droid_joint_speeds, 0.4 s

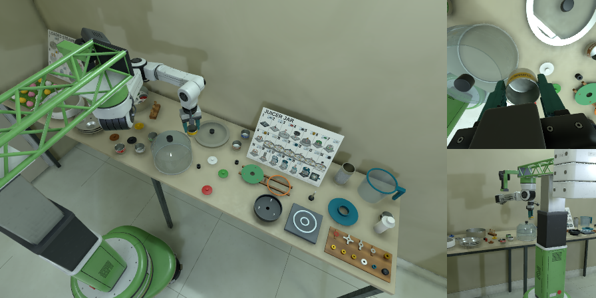R joints -32 81 89 129 -84 -96 -142, 597 -159 1040, 0 -1 -100, 72 -69 0, 52. Torso joints 485. Base. Camera -126 -640 1977, 57 24 -79, 43 -90 4

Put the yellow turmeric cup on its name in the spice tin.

[-0.78, 0.01, 0.02, -0.02, 0.01, 0.01, 0.66, 0.58, 0.003, 0.000, 0.000, 0.000]
